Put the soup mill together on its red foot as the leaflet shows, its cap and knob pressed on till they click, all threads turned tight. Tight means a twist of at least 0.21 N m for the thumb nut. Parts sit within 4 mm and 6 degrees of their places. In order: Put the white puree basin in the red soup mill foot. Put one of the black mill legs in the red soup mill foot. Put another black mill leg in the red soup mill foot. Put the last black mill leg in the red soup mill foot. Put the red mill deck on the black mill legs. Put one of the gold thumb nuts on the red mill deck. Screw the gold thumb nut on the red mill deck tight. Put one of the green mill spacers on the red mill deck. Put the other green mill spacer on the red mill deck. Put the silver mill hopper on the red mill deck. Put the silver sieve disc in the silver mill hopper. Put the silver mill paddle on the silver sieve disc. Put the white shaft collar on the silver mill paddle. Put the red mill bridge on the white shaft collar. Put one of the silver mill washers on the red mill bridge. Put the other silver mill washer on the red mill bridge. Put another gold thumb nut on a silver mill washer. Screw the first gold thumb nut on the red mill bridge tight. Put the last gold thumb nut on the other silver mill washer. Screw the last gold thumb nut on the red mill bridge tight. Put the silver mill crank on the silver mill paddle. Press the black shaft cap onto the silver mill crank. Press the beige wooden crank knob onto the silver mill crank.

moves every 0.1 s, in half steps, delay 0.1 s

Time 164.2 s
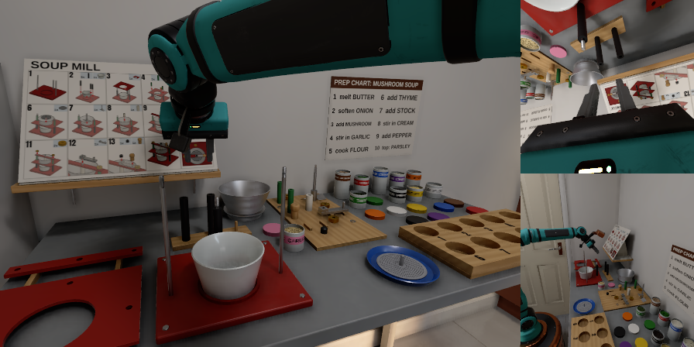C515 R464528396487577563402501479032

R432514584498486501500
R451568564501490502500
R473610534501494502500
R490622514
R501604502
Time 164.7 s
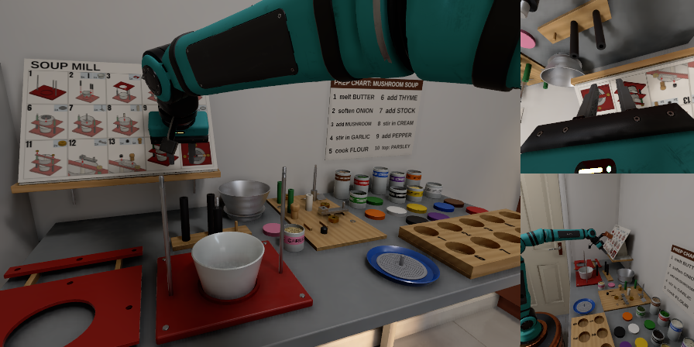C515 R453538409483578561404500472032

R503580497
R503546497
hold
R502504499
R502498499
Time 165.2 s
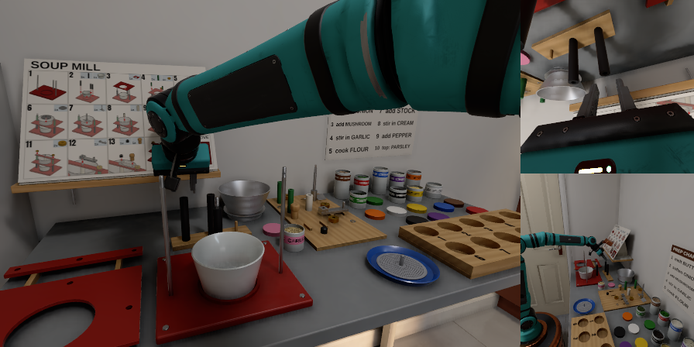C515 R453552409482577561404500472032

hold
R501500497
R501524497
R501548497
R501556497
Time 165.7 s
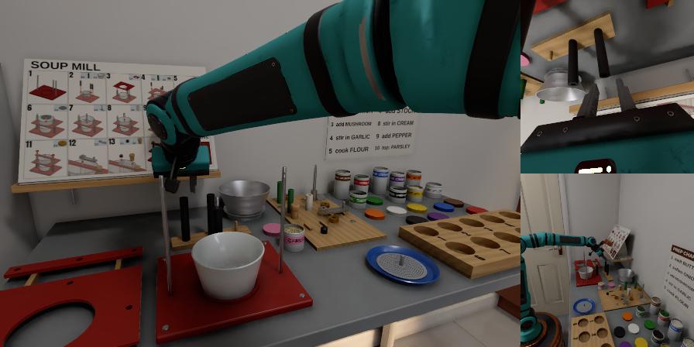C515 R453556409482577561404500472032

R503544497502498499500
R503524497
hold
hold
R502498499500500500468
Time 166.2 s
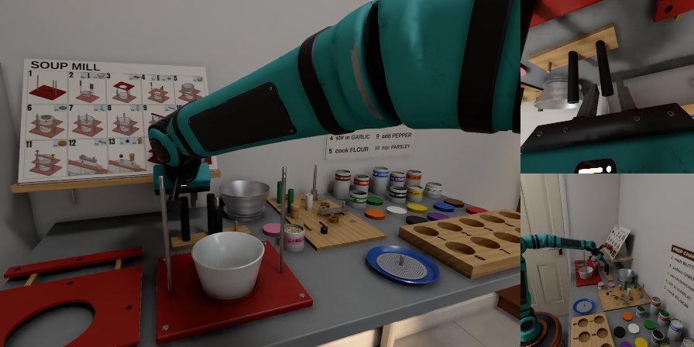C515 R453562409482577561404500471032

hold
hold
R501496497
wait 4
R504496499
hold
hold
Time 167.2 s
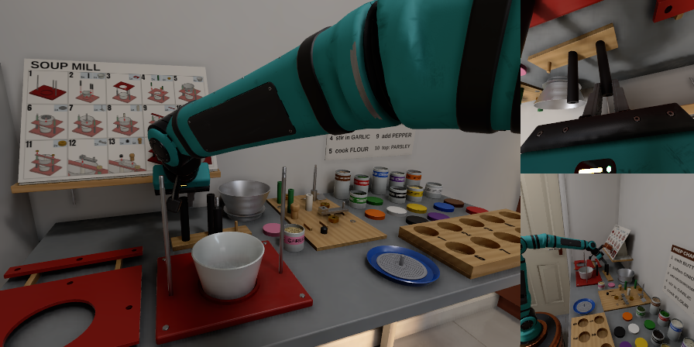C515 R453562409482577561404500471019

R501468497
R501436497
R503400491
R504386480
R506382460
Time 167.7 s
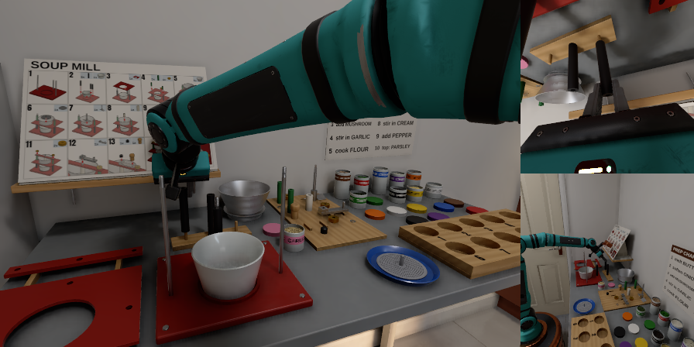C515 R453551408482577561404500471019

R508386439
R511396421
R514404410
R515408405
R515410405
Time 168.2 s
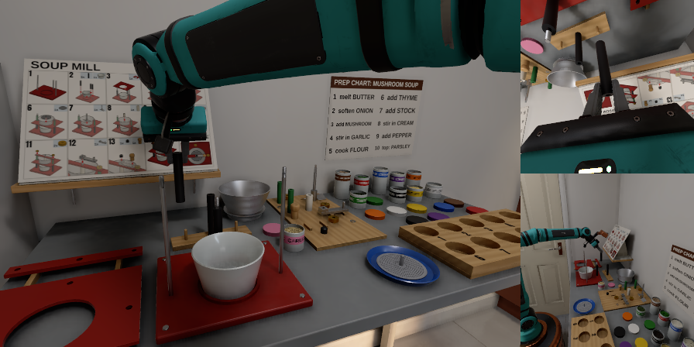C515 R455529394482577562404500471019

R514412403
R514410403
R514410403
R514412403
R515414407
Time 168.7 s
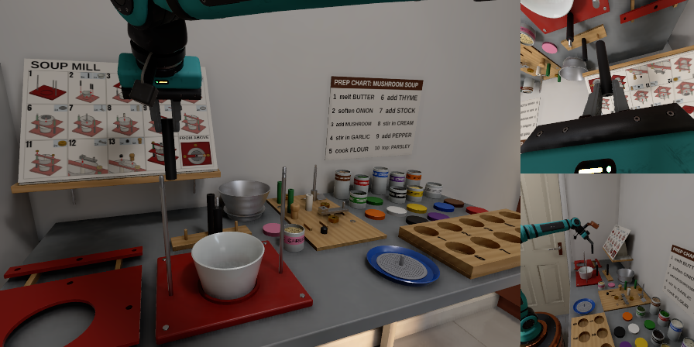C515 R457512375482577562404500471019

R513426412
R510460432
R507498454
R504516478
hold
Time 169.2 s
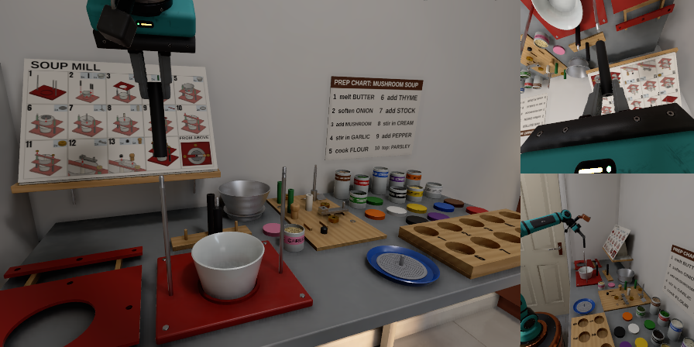C515 R460501358482577561404500471019

hold
hold
R503512497
R503526497
R503530497
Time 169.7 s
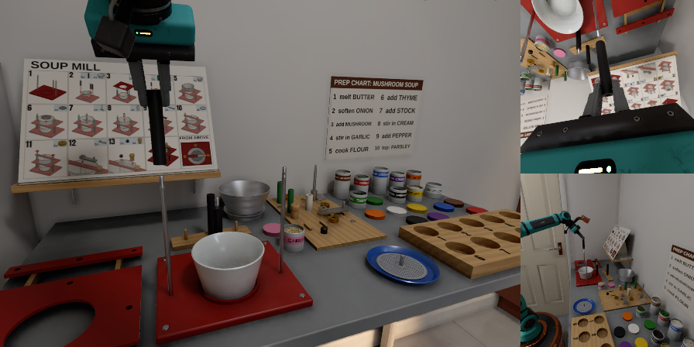C515 R460504358482577561404500471019

R501522497
R501514497
R501510497
R501506497
hold
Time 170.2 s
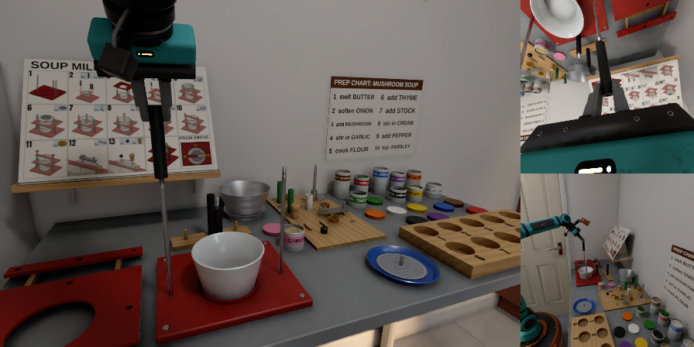C515 R460508358482577561404500471019

hold
hold
R502524499
R502552499
R504576499
R503582497
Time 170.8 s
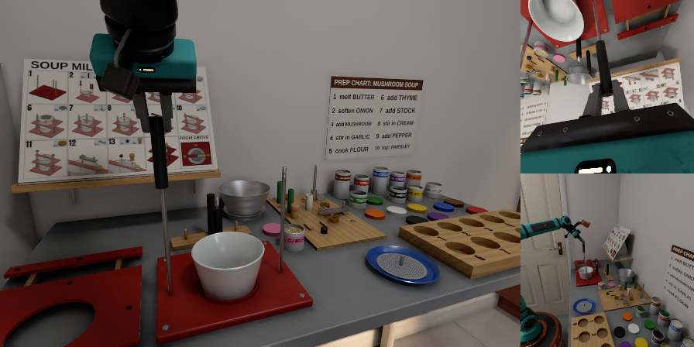C515 R460515358482577561404500471019

R503584497
R501586497
R501586497
R501586497
R503584497
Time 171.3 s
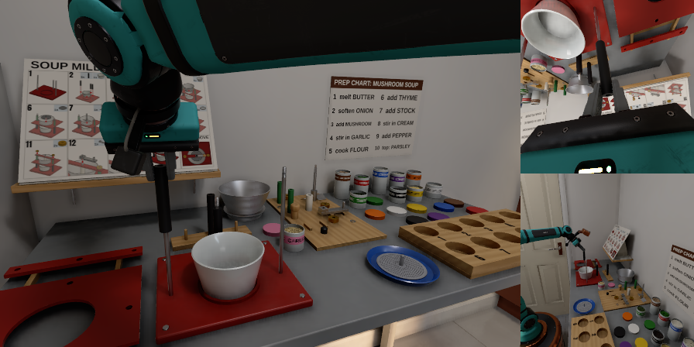C515 R460534358482577561404500471019

R503584497
R501584497
R501586497
R501582497
R501576497
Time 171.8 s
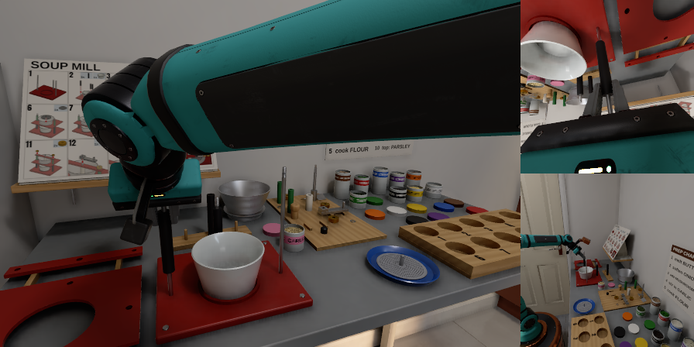C515 R460553358482577561404500471019

R501558497
R501540497
R503518497
hold
R502500499
